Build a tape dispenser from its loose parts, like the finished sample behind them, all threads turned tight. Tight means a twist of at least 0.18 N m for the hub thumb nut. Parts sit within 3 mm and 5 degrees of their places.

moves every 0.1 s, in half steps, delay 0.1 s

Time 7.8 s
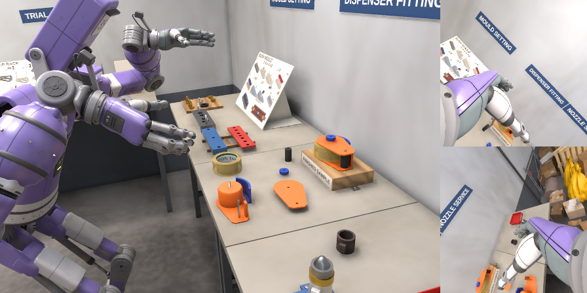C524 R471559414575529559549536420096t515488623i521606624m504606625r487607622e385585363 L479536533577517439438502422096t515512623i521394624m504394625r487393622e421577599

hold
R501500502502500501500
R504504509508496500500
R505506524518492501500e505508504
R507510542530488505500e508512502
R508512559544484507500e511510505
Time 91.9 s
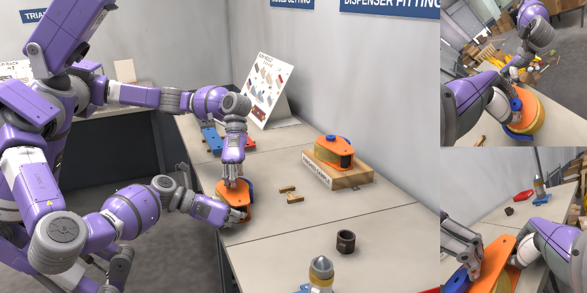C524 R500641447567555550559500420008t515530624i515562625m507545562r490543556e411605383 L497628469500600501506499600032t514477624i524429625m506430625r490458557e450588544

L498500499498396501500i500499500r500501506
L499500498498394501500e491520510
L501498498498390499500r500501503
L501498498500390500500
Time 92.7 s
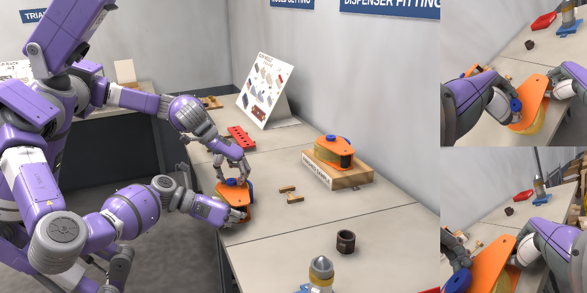C524 R500641447567555550559500419008t515530624i515562625m507545562r490543556e411605383 L496628469500600499401500510034t514477624i524428625m507429625r490460566e448594543

L498502499502464501500
hold
hold
L500500500502502501500t501499500i500501500m500501500
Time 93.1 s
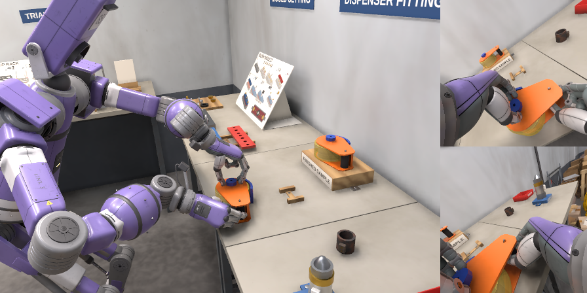C524 R500641447567555550559500419008t515530624i515562625m507545562r490543556e411605383 L496628469500600499403500476034t514477624i524428625m507429625r490460566e449594534

Lt501496500i500505500m500505500
L500500500500504500500
L500500500500506500500t500496500i500505500m500505500
L499500502500512500500t500501500i500505500m500505500
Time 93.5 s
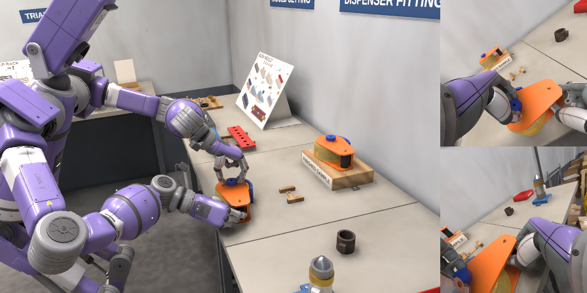C524 R500641446567555550559500419008t515530624i515562625m507545562r490543556e411605383 L496628469500600500403500477028t515475624i524432625m507432625r490460566e449593534

L500500500500524500500i500505500m499500500
L500502500500556500500t500496499i500501499m500502499
L500502500500588500500t500486497i499503498m500503498r500500498e497492574
L499500502500604500500t501481495i499505498m500507497r500500497
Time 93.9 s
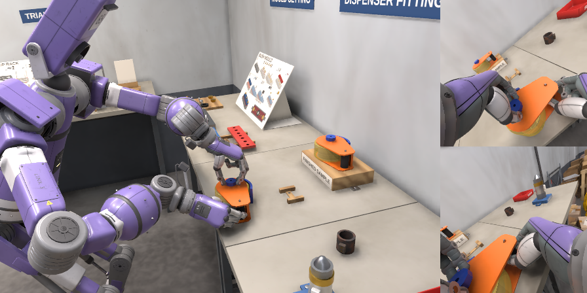C524 R500641446567555550559500419008t515530624i515561625m507545562r490543556e411605383 L496628469500600500400500498027t515476624i524435626m506434625r490460566e449594539

L499500502499610502500t500481495i499507498m499508497
L500500500499608502500t500484495i499508498m499510496r500500497
L502498501498610501500t500485496r500500497
L502498501498606499500m500510497
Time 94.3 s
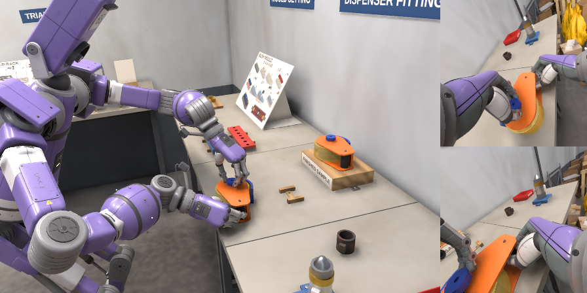C524 R500641447567555550559500419008t515530624i515561625m507545562r490543556e411605383 L496628469500600501425499567023t516472624i524435625m506434625r490460563e448591552

L502498501498604499500t499484496r500500497
L500498500498606499500
L500498500499606502500
L501498498500598500500r500499498
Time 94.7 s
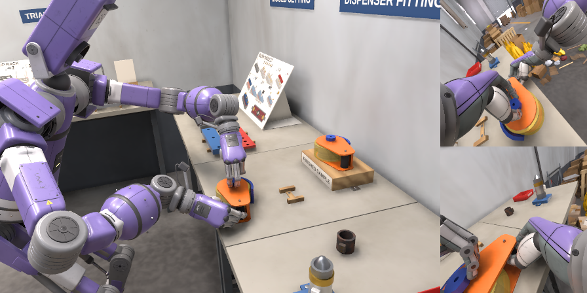C524 R500641447567555550559500419008t515530624i515561625m507545562r490543556e411605383 L496628469500600501490499600022t516472624i523436625m506434625r490460559e449589548

L501500498500590500500
L500498500498572499500
L498498499500544500500t498484495r500499499
hold
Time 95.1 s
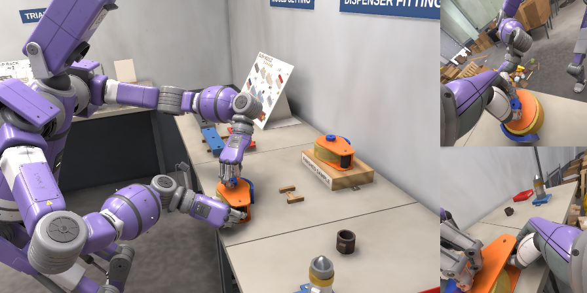C524 R500641446567555549559500419008t515530624i515562625m507545562r490543556e411605383 L496628469500600500551501586022t516473624i523436625m506435625r490459557e452582528

Lt498485496i499506499m500508497r500499499
Lt498489497i500504499m501506497r500499499
hold
Lt499492498i500503499m500505498
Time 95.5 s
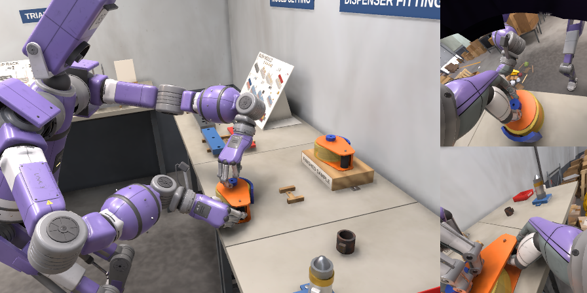C524 R500641446567555550559500419008t515530624i515562625m507545562r490543556e411605383 L496628469500600500557500582023t515473624i524436625m506434625r490457556e452581525

Lt500498500i499501500m499502500
L500500500500496500500t501500500i499499500m499500500r500501501
L500500500500492500500t500501500i500498500m500499500
L502500501501480498500t500501500i500498500m500498500
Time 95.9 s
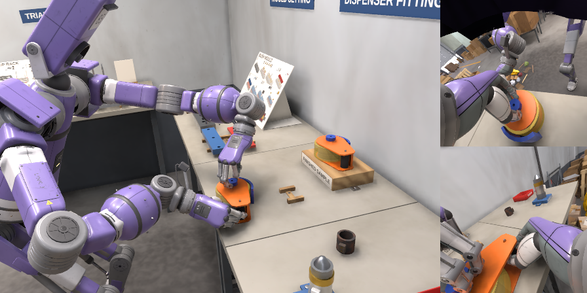C524 R500641446567555550559500419008t515530624i515562625m507545562r490543556e411605383 L496628469500600500556500583025t515474625i523435625m506434625r490457556e452581525

L502500501501452498500t500502500i500497500m500497500e498526579
L501500502500424500500t500503500i500496500m500496500
L499502502498406501500m500497500
L498500499498400499500
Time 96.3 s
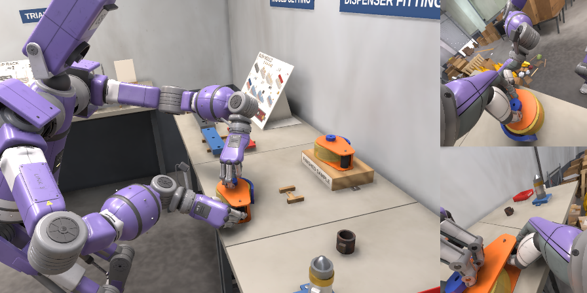C524 R500641446567555550559500419008t515530624i515562625m507545562r490543556e411605383 L497628469500600501527499596031t515476625i524431625m506430625r490458557e451586538

L496502499498396499500i500499500r500501504
L496500499498396499500i500499500r500501505e485522544
L498500499498394501500r500501506
L501498498498390501500r500501505
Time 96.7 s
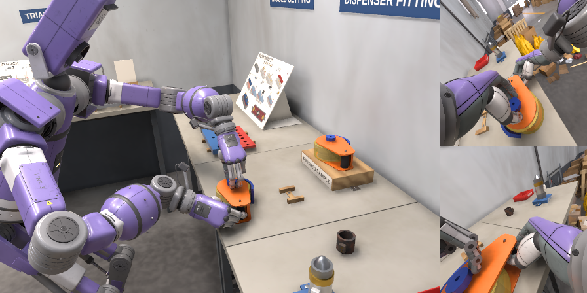C524 R500641447567555550559500420008t515530624i515562625m507545562r490543556e411605383 L496629469501600501457499591034t515478625i524429625m506429626r490459560e448590553

L502498499500388500500r500501504
L501500498500390500500
L501500498500388500500e509502428
L500500500500388500500
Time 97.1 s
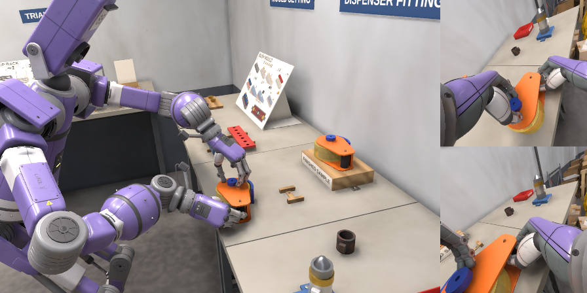C524 R500641447567555550559500419008t515530624i515562625m507545562r490543556e411605383 L496628469499600500406499535034t515478625i524429625m506429626r490460565e448594548

L502498501502410499500
L500502500504454501500
hold
hold
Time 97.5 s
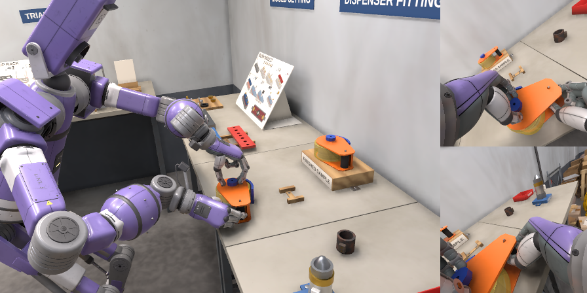C524 R500641446567555550559500419008t515530624i515562625m507545562r490543556e411605383 L496628469500600500403500477034t515478625i524429625m506429626r490460566e449594534

hold
Lt500494500i500504500m500505500
L498500499500502500500
L500500500500504500500i500504500m501505500
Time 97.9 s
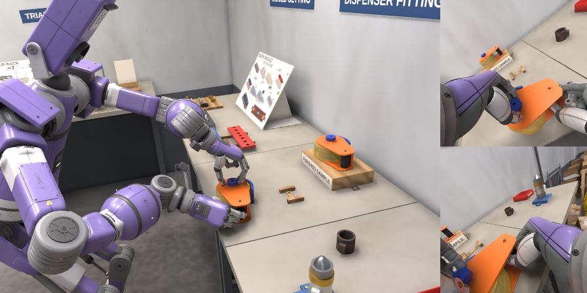C524 R500641446567555550559500419008t515530624i515562625m507545562r490543556e411605383 L496628469500600500403500476030t515476625i524431625m506431626r490460566e449594534

L500500500500506500500i500499500m501500500e502496509
L500500500500512500500t500493498i500502499m500503498e502494515
L500500500500524500500t501486496i499506498m499507497r500500498
L500500500500556500500t501482494i499509498m499510496r500500497
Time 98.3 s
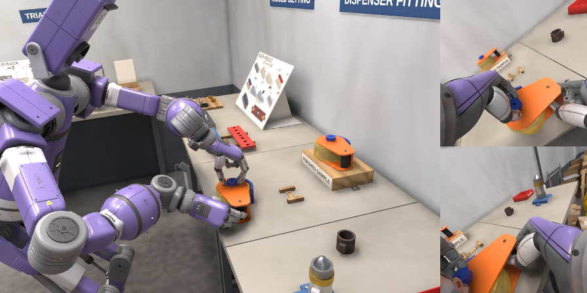C524 R500641446567555550559500419008t515530624i515562625m507545562r490543556e411605383 L496628469500600500401500483025t516473624i524432625m506432625r490460566e449593535

L500500500500588500500t501483495
L499500502500604500500r500500497e495490580
L499500502498608501500r500500497
L500500500498610501500t500484495
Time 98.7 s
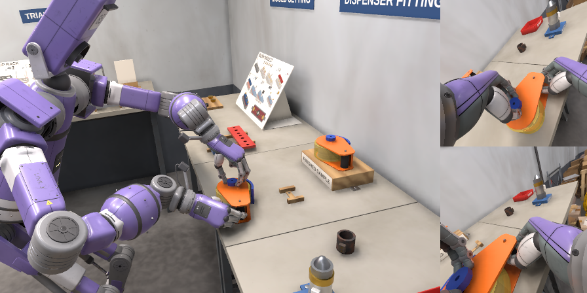C524 R500641446567555550559500419008t515530624i515562625m507545562r490543556e411605383 L496628469500600501409499542023t516471624i524433625m506433625r490460562e448592547

L500500500498608501500r500499497
L500500500500604500500
L500500500500604500500
L501500498500608500500t499484495r500499498
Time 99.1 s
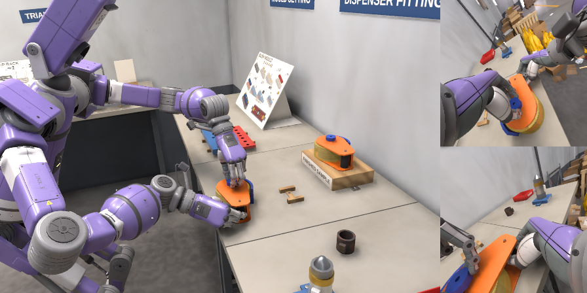C524 R500641446567555550559500419008t515530624i515562625m507545562r490543556e411605383 L496628469500600501463499593023t516471624i524433625m506433625r490459558e448590553

L501500498498608499500
L499500498498602499500
L498500499500592500500r500499499
L498498499500572500500
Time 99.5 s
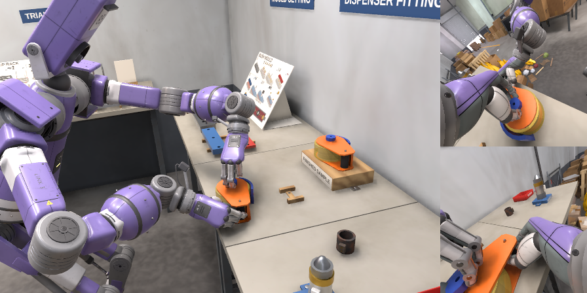C524 R500641446567555549559500419008t515530624i515562625m507545562r490543556e411605383 L497628469500600500533500594023t516471624i524434625m506433625r490458557e451587539

L498498499500542500500
hold
hold
hold
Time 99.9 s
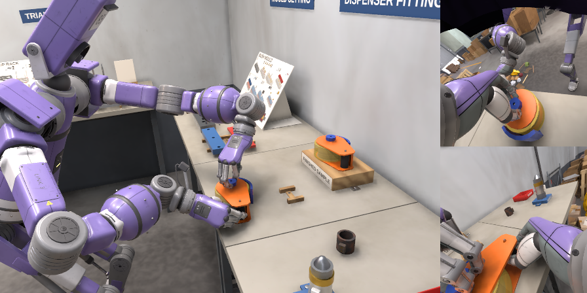C524 R500641446567555550559500419008t515531624i515562625m507545562r490543556e411605383 L496628469500600499556501583023t516471624i524433625m506433625r490457556e452581525

hold
Lt499486496i499506499m500508498
L500500500500498500500t500494498i500503499m500503499
L500500500500492500500t500501500i500499500m500499500
L500500500502482501500t500501500
L502500501502454499500t500501500i500498500m500498500e501520567
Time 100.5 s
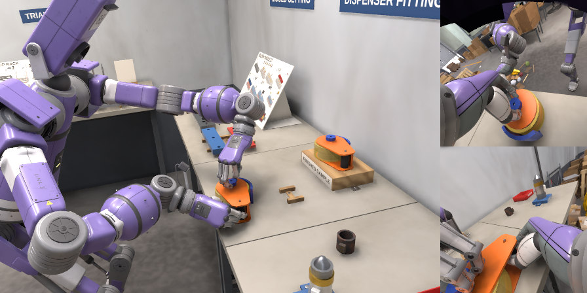C524 R500641446567555550559500419008t515530624i515562625m507545562r490543556e411605383 L496628469500600500554500584025t516473624i524433625m506433625r490457556e452582526

L502500501501424498500t500502500i500497500m500498500
L499502502498404499500m500498500
L498500501498398501500
L498500499498398501500t500502500r500501504
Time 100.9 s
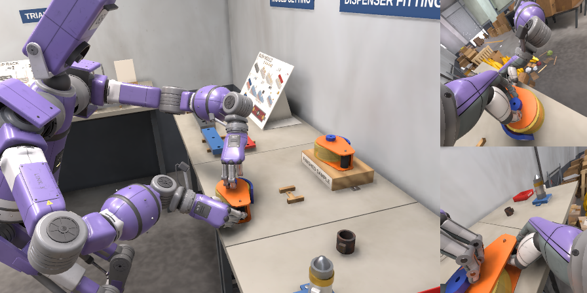C524 R500641447567555550559500419008t515531624i515562625m507545562r490543556e411605383 L497628469501600501510499599030t515475624i524430625m506430625r490457556e451587543

L498500499498396499500t500502500m500499500r500501505e485522544
L498500499498394499500t500502500i500499500r500501505
L498500499498390499500m501499500r500501505
L501498498500390500500r500501505
